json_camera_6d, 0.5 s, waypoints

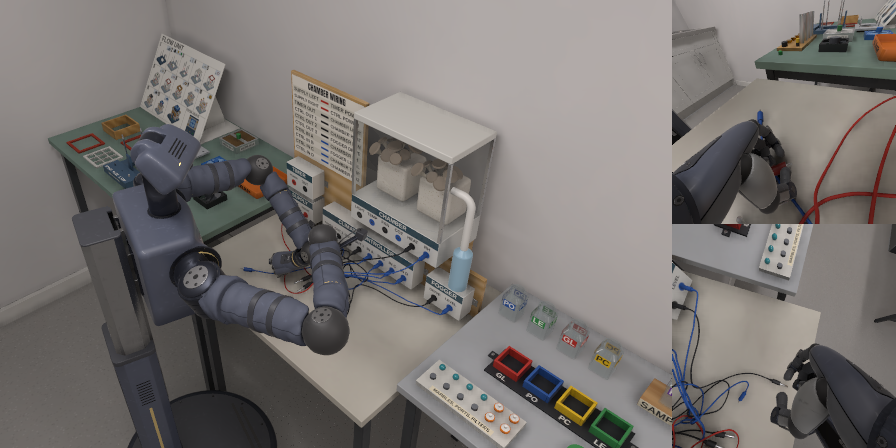R -6 174 1585, -14 24 96, 38 91 -18, 9, tips 18 30 106, 18 64 108, 7 43 74, -10 40 66, -22 39 60. L -170 144 1981, 3 39 92, 100 5 -5, 7, tips 17 -31 107, 18 -63 108, 7 -43 74, -10 -40 66, -21 -40 59. Base. Camera 2133, 1 -79 -61
{"right": {"position": [-0.006, 0.174, 1.585], "rotation": [0.916, -0.335, 0.220, 0.375, 0.910, -0.175], "gripper": 0.009, "thumb": [0.018, 0.030, 0.106], "index": [0.018, 0.064, 0.108], "middle": [0.007, 0.043, 0.074], "ring": [-0.010, 0.040, 0.066], "little": [-0.022, 0.039, 0.060]}, "left": {"position": [-0.170, 0.144, 1.981], "rotation": [0.066, -0.919, 0.388, 0.997, 0.051, -0.050], "gripper": 0.007, "thumb": [0.017, -0.031, 0.107], "index": [0.018, -0.063, 0.108], "middle": [0.007, -0.043, 0.074], "ring": [-0.010, -0.040, 0.066], "little": [-0.021, -0.040, 0.059]}, "base": [0.000, 0.000, 0.000]}

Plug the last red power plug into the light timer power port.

{"right": {"position": [-0.006, 0.174, 1.585], "rotation": [0.916, -0.335, 0.220, 0.375, 0.910, -0.175], "gripper": 0.009, "thumb": [0.017, 0.030, 0.106], "index": [0.017, 0.064, 0.108], "middle": [0.007, 0.043, 0.074], "ring": [-0.010, 0.040, 0.066], "little": [-0.021, 0.039, 0.059]}, "left": {"position": [-0.171, 0.160, 1.985], "rotation": [0.067, -0.920, 0.387, 0.997, 0.051, -0.051], "gripper": 0.007, "thumb": [0.017, -0.031, 0.107], "index": [0.018, -0.063, 0.108], "middle": [0.006, -0.044, 0.074], "ring": [-0.010, -0.040, 0.066], "little": [-0.022, -0.040, 0.059]}, "base": [0.000, 0.000, 0.000]}
